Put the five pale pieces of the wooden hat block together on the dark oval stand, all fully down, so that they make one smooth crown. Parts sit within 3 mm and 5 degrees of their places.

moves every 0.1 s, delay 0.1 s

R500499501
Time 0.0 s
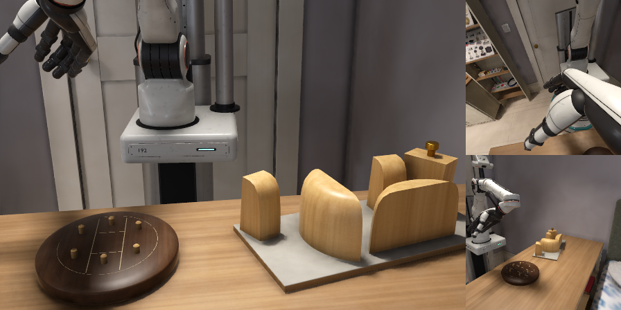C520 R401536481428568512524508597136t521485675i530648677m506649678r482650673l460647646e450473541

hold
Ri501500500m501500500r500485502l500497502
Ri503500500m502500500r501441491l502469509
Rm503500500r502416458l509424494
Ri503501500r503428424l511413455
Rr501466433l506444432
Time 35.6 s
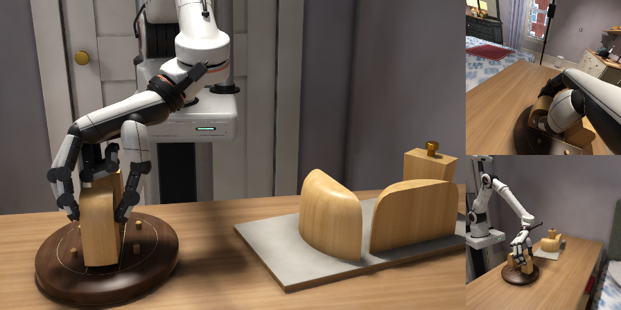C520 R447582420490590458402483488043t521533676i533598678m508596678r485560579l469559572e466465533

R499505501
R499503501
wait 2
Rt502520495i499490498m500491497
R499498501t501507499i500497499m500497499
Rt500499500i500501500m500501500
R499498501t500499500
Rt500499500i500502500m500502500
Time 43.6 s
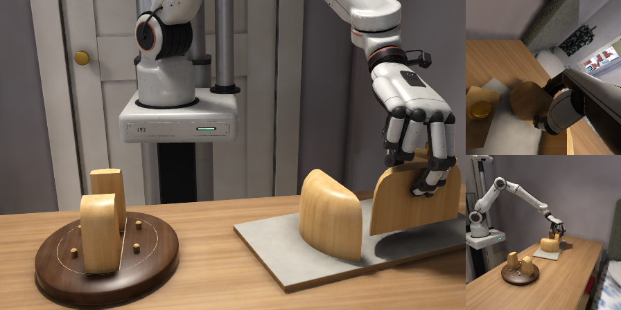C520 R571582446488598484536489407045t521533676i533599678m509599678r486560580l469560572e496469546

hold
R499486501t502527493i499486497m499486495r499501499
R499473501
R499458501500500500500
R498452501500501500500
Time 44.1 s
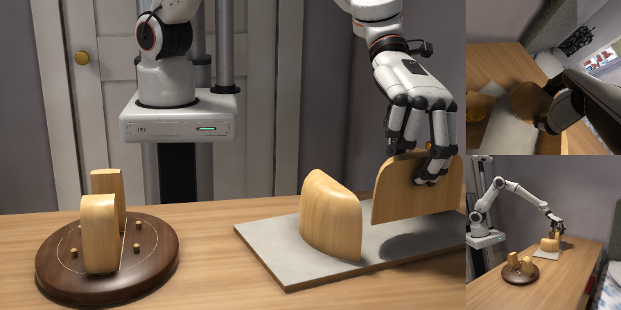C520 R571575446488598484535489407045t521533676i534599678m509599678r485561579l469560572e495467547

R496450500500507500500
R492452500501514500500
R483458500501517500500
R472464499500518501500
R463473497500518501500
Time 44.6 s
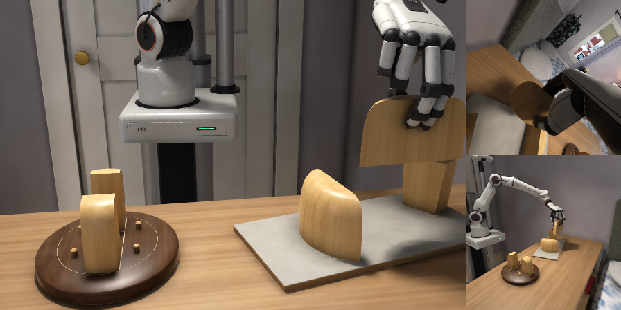C520 R566551446486598487516490402045t521533676i534599678m509599678r485561579l469560572e490462552

R457481496500519501500
R453490496500519501500
R452495496500519501500
R451499496500519501500
R451503496500519501500
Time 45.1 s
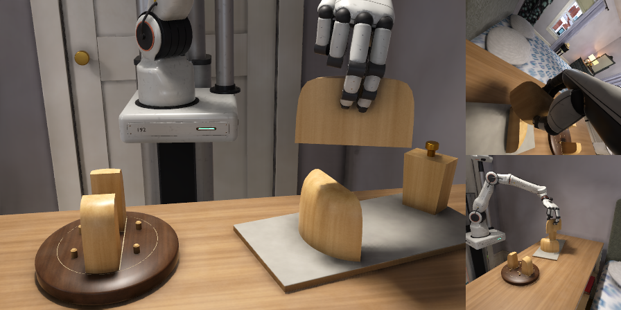C520 R542544444483598493481489402045t521533676i534599678m509599678r485561579l469560572e484459554

R451506496500520501500
R451508496501520501500t501527494m500487496
R453509496501519501500
R452511496500519502500
R451513496500519502500
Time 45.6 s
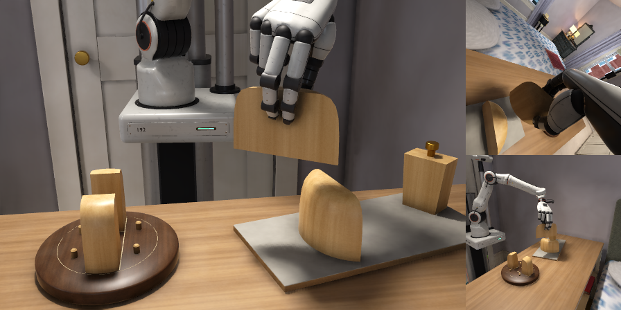C520 R517549442483598500448491415045t521532677i534598678m509599678r485561579l469560572e480458551

R453514496500519501500t501525494i499488497m499488496
R453515496500519501500t501524494
R453516496500519501500t501523494i499489497
R453517497500520501500m500489496
R454518497500520501500
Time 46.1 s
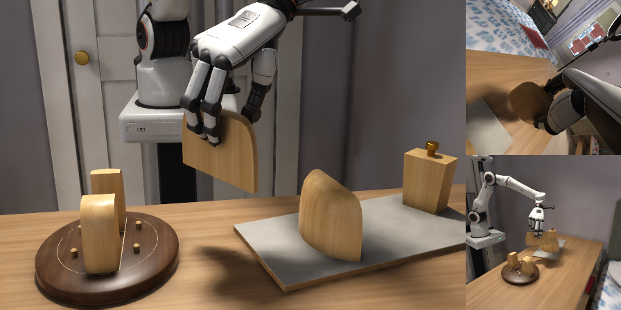C520 R492558440484598506422491438045t521532677i534598678m509599678r485561579l469560572e477460545

R456518496500519501500t501525494i498488497m500488496
R456519496500518501500t501527493
R456521497500519501500i498487497m499487496
R457522498500519501500
R464520498500516501500
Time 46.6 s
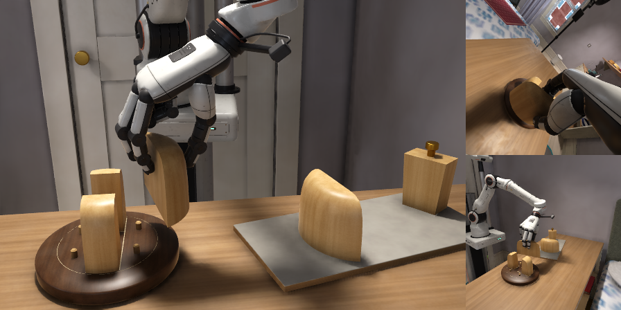C520 R469569438487598512405491470045t521532677i534598678m509599678r485561579l469560572e474465535

R473517499500512501500
R485511499500508501500
R492507500500505501500
R497503501
hold
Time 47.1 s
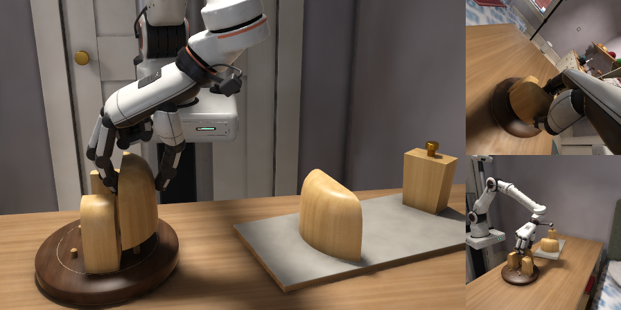C520 R459577438489598515401491487045t521532677i534598678m509599678r485561579l469560572e471471527

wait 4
R499498500
hold
hold
hold
R497501501500500499500
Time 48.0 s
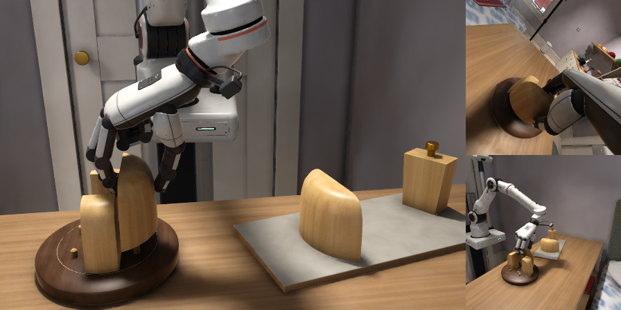C520 R459577437488598515401490487045t521532677i534598678m509599678r485561579l469560572e471471526

R494504501500501498500
R494505501
R496503500
R498503501
R499504501
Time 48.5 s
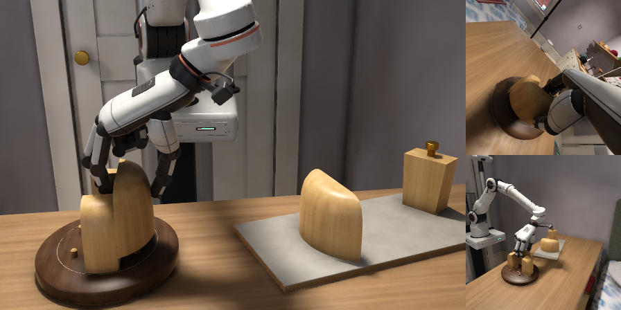C520 R457580437490598515401492488045t521532677i534598678m509599678r485561579l469560572e471472526

R499506501
R499506501
R499506502
R499505501
hold
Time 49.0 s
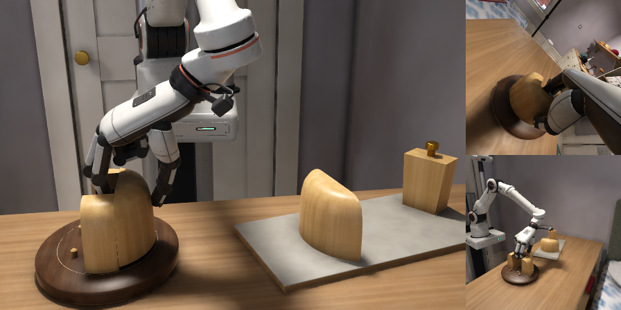C520 R457584437490598515401492488045t520532677i534598678m509599678r485561579l469560572e471473524

R499499501
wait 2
Rt501514497i499494499m500494498
Rt499500500i500499500m500499500
Rt500499500i500501500m500501500
R499498501t500499500i500502500m500502500
Rt500499500i500503500m500503500
Rt500498500i500503500m500503500
Rt500493500i500508500m500508500r500498505l501497503
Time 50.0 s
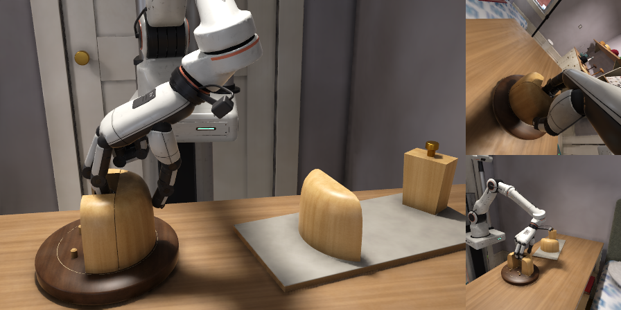C520 R457584437490598515401492488050t520529677i534601678m509601678r485561579l469560572e471473524

R499495501t501491500i500509500m500509500l500498504
R500487501t501494500r500498510l501497508
R500475501t501498500r500499507l500499505
R500465501r500500505
R501462502499499499500r500500503l501500502
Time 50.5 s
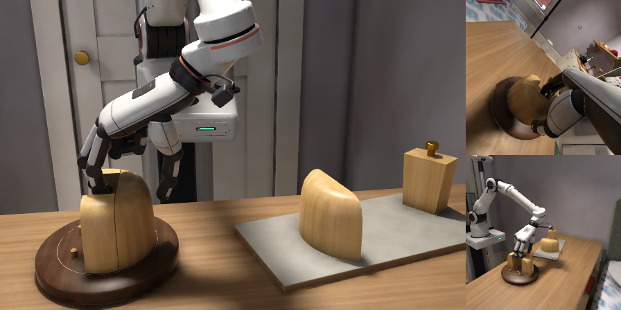C520 R457579437490598515401492488068t521521677i534610678m509611678r486558589l469556580e470471526

R505466502497499499500r500500503l501500502
R514475504495498498500t500499500i500502500m500501500l501500502
R527483506493497497500r500499502l500500502
R538489509491497497500l500500502
R545495510490497497500r500499501
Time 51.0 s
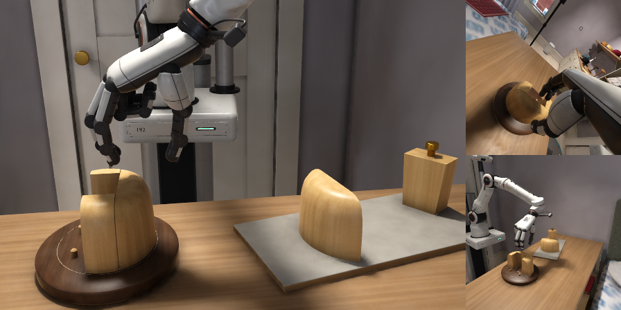C520 R464564438493600507401494485069t521521677i534612678m509612678r486558593l469556583e470464535

R548501510489496496500l501499501
R549504510489496495500
R549507510489496495500
R549508510489496495500
R548509510489496495500
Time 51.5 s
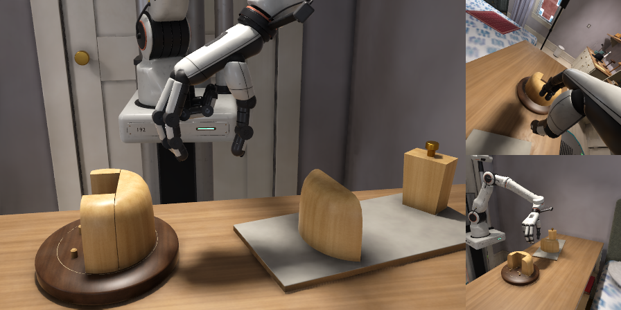C520 R491565442499599486402497479070t521521677i534612678m509612678r486557594l470555584e476460544

R547509510489496495500
R548509511489495495500
R548509510490495495500
R544508509490496495500
R538506507491497495500
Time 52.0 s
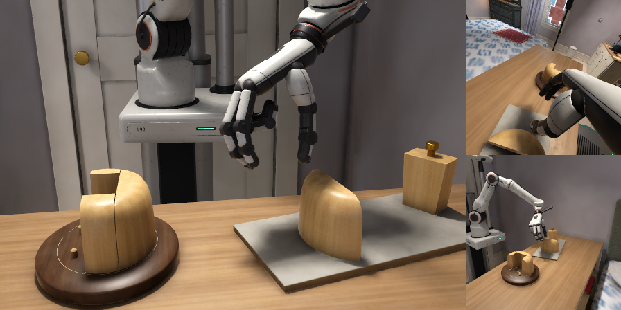C520 R518570445509594466404499472070t521521677i534612678m509612678r486557594l470555584e484461549

R530504506493497496500
R520502504496498498500
R511500503498498498500
R504499501
hold
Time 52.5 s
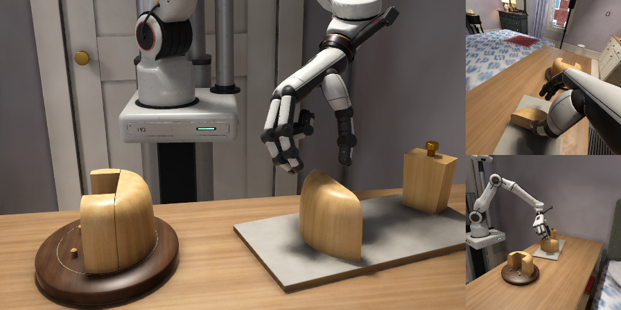C520 R533572447514589457405500468070t521521677i534612678m509612678r486557594l470555584e490463550

hold
hold
hold
R499505501
R499513501
R499521500
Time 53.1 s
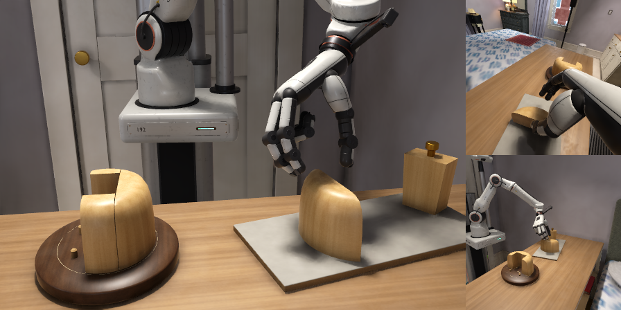C520 R534574447515589457405501468070t521521677i534612678m509612678r486557594l470555584e490463550

R499525500
R498525501
R498522502t500503500i500497500m500497500
R499515501t500509500i500491500m500491500
R499509501t500512500i500488500m500487500
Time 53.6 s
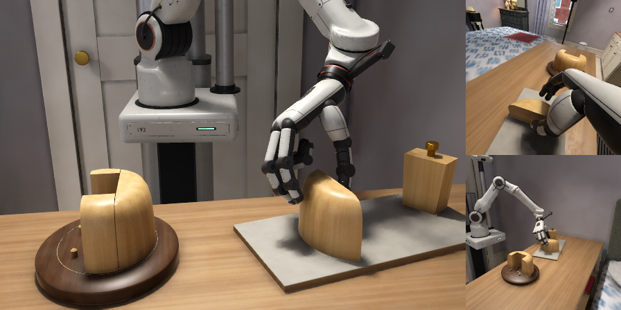C520 R533586447515589457405500468068t521522677i534611678m509610678r486557594l470555584e494467546

R499504501t500512500i500488500m500487500
Rt500510500i500495500m500494500
Rt500498500i500494500
Rt500505498i500497499m500496498
Rt501516496i499492498m500490497r500501496l500501497
Rt502528493i498489497m499487495r500500496l501501496
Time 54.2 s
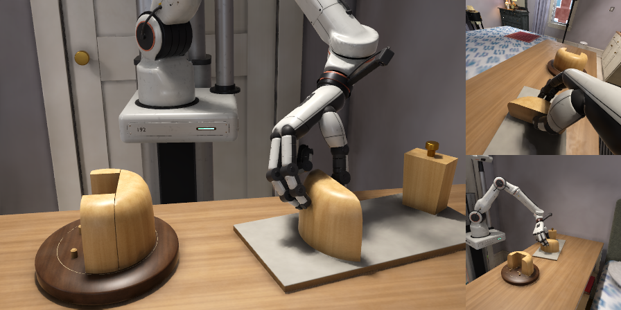C520 R533588447515589457405501468046t522531677i534598678m509599678r486557594l470555584e495468545

Rt502529493i498488497m499486495r500500496
Rt502529492i498486497m499485495r500500496l501501496
R499497501r500500496
R499493501r500501496l501501497
R499487501500500500500r500501496l500501497
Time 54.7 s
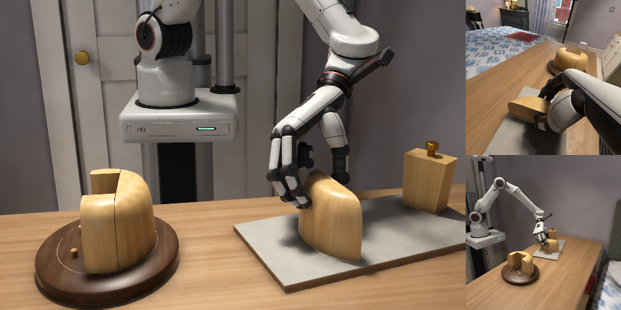C520 R533588447515589457405500467043t521534676i533597678m508597678r486557587l470557578e495468545

R499480501
R499477501t503527493r500501496l500501497
R499484501
Ri499487496r500501497l500501497
hold
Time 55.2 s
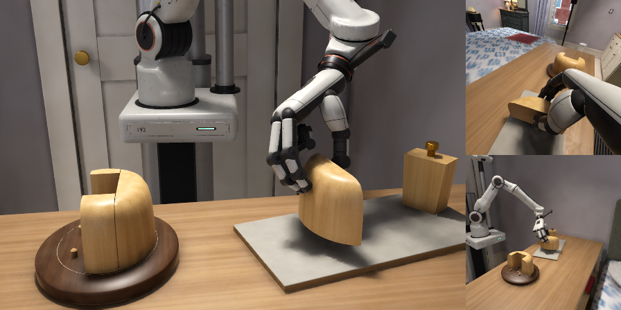C520 R533581447515589457405500467043t521534676i533597678m508597678r486558582l469558574e492465548

Rt502526494i499487497m500486496r499502498
R499496501
R497490501
R492483500500501500500
R481476499500502500500t503524494i498489497m500487495r500501499
